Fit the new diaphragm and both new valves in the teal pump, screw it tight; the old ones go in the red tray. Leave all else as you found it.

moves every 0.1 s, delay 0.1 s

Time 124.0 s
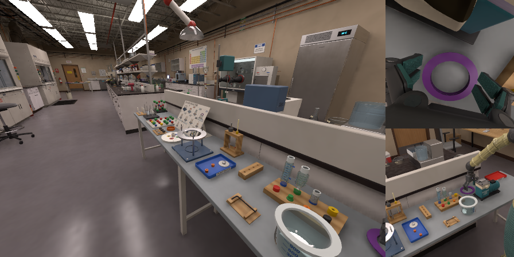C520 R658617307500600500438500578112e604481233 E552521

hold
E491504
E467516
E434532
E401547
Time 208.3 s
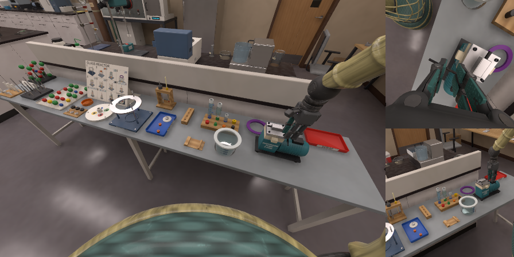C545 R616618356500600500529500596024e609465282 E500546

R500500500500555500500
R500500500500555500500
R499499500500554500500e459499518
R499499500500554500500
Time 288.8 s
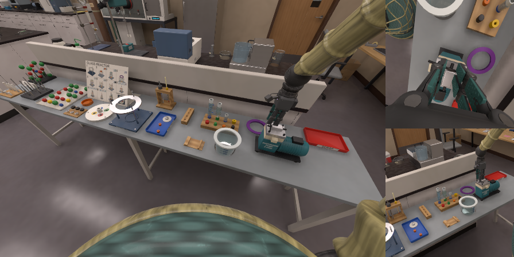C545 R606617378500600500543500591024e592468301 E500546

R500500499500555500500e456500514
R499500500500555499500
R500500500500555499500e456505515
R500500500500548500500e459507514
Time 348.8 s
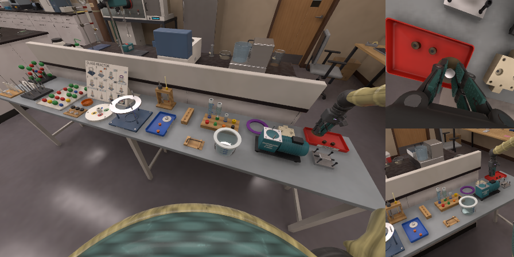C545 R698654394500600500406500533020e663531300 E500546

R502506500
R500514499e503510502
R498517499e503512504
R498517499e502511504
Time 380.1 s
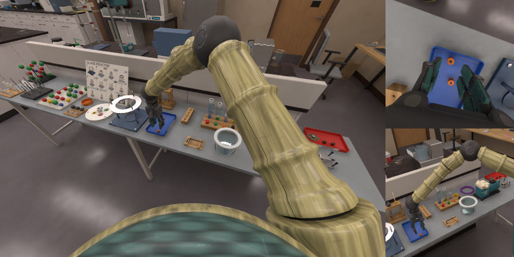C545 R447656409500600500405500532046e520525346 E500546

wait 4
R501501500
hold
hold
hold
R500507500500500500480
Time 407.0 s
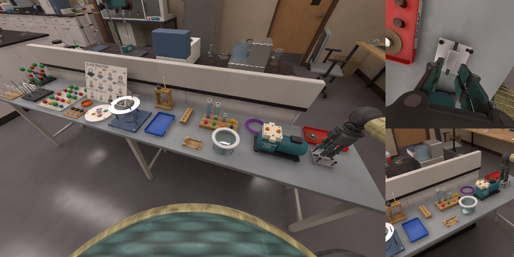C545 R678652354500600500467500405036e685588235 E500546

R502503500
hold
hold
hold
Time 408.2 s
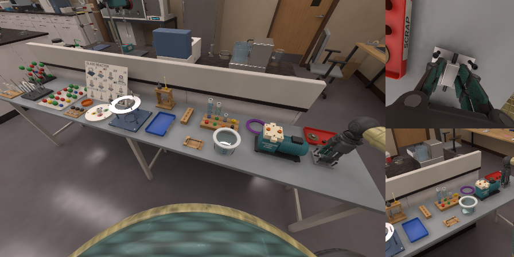C545 R685663353499600500467500406036e687590233 E500546

hold
R497499500500500499479
hold
R498499499500500500500
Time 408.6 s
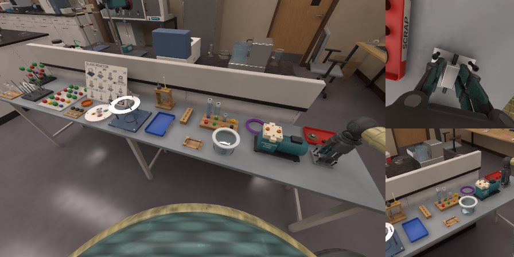C545 R684664353500600500467500406036e686590233 E500546

hold
hold
hold
hold
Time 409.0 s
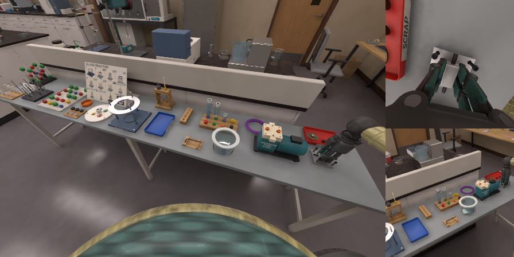C545 R683664353500600500467500406028e685590233 E500546

R498499500
R496498499
hold
hold
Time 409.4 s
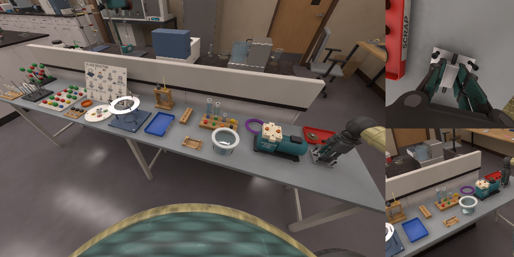C545 R682664353500600500467500406028e684590233 E500546

R498498500
R498496500
R498486500
R498473499
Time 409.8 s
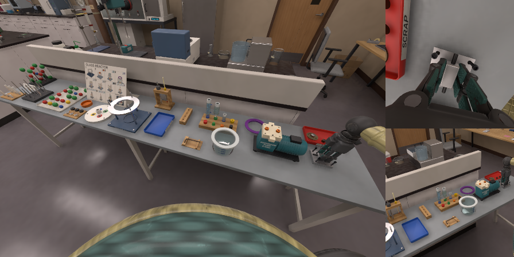C545 R681663353500600500467500406028e683590233 E500546

R497459500
R496451500
R496445500
R494443501
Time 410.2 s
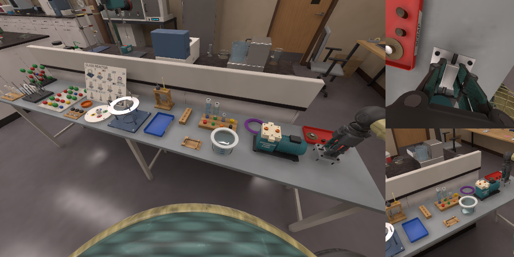C545 R680648353500600501467500406028e682591232 E500546

R487443504
R479446506
R469453510
R460461513
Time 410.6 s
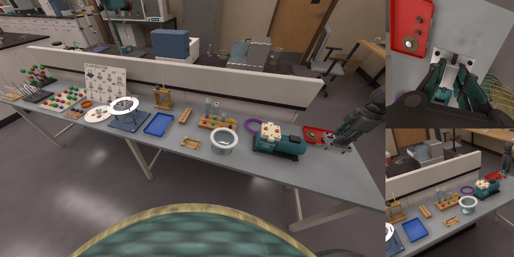C545 R675625354500600500467500406028e682585235 E500546

R452471516
R448481517
R446490518
R446495518
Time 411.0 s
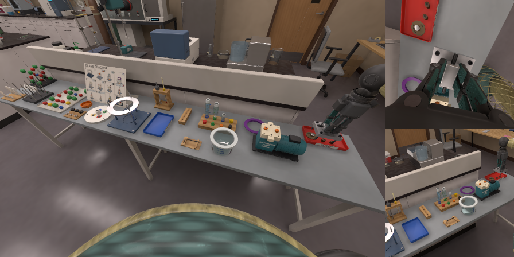C545 R656613360500600500467500406028e681568245 E500546

R446498519e494476523
R446499519
R448500518
R449499518e487471527
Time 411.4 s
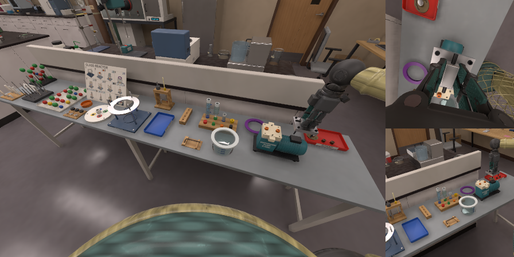C545 R634612367501600500467500405028e680551258 E500546

R452500517
R457501516
R466504513
R477507510
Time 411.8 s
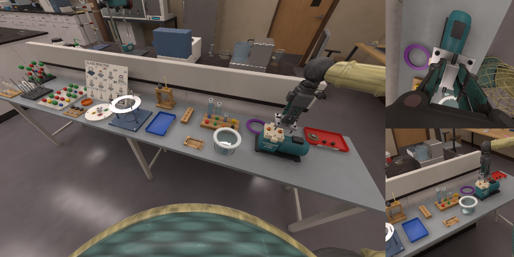C545 R617611375501600500467500405028e678536272 E500546

R490511506
R496510502
R497504500
hold
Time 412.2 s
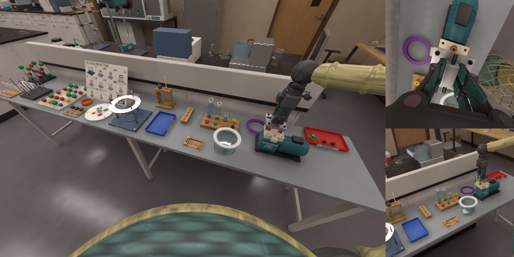C545 R610615377500600500467500406028e674533278 E500546

hold
hold
hold
hold
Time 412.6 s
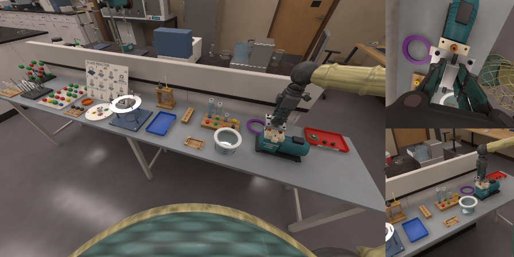C545 R610615377500600500467500406028e675533278 E500546

hold
hold
hold
hold
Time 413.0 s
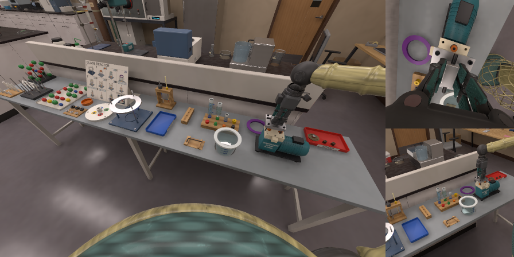C545 R611615377500600500467500406028e675533278 E500546

hold
R505502498
R511505496500501500500
R511505496e507511492
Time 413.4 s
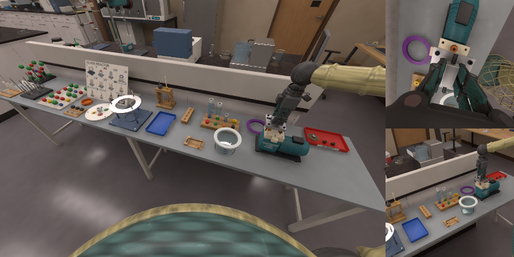C545 R612616377500600500467500406028e675534278 E500546

R508503497
R503504498
R500506499
R499508500
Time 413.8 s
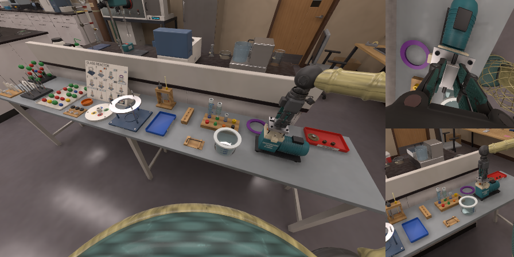C545 R615619376500600500466500406028e677538275 E500546

R499510500
R499511500
R499511500
R499508499
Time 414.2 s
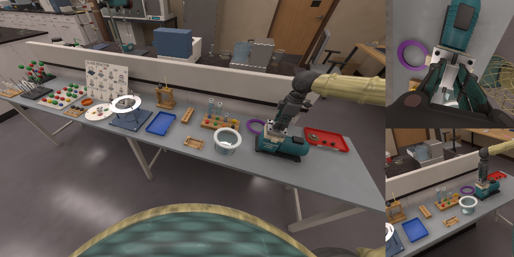C545 R615624376500600500466500406028e677538276 E500546

R499506499
hold
hold
hold
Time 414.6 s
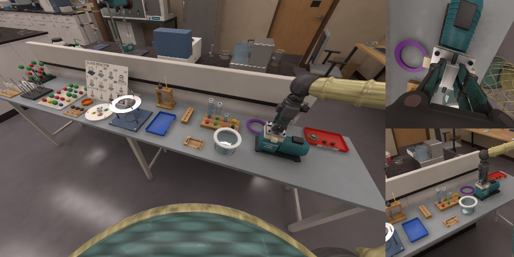C545 R615627376500600500467500406028e677539277 E500546

R499498500500500500500
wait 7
R499499500500500500512
hold
hold
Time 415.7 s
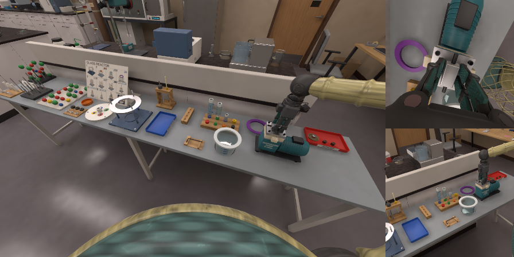C545 R615627376500600500467500406040e677539277 E500546

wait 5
R500500499
R500500500500501500500
hold
R500499500
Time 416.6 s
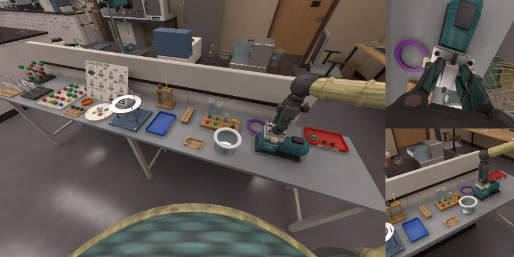C545 R616627376500600500466500406040e677539277 E500546

hold
hold
R499492500
R498481500500500500530
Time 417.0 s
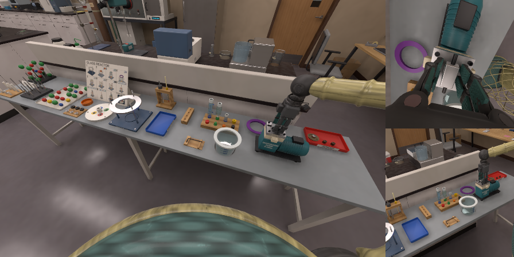C545 R616627376500600500466500406040e677539277 E500546

R489476501500508500500
R474478502500521500500
R459485504500530499500e483477521
R449494505500534499500e477475530
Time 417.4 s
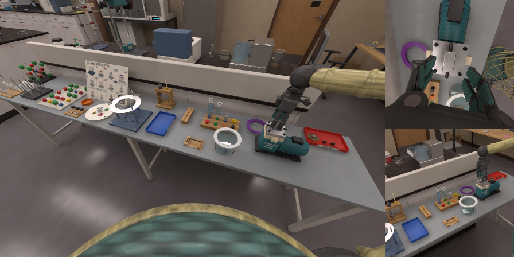C545 R608618377500600500448500415070e674533279 E500546

R444499505500535500500e472472534
R443499505500535501500e468471535
R443500505501535501500e465473535
R443500505501535501500e462474534
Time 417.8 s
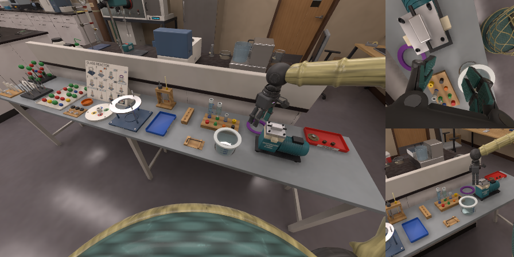C545 R585617379501600500412500453070e663522293 E500546

R443499505500536501500e458474534
R442499505500536501500e456475533
R442500506500535500500e453477532
R443500505501535500500e451477529
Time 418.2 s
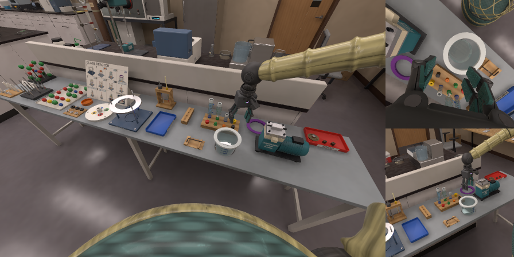C545 R560617381501600500400501504070e645510308 E500546

R443500505501535501500e449478526
R443499506501535501500e447478524
R444502506500536501500e444481523
R445505506500538501500e441483521
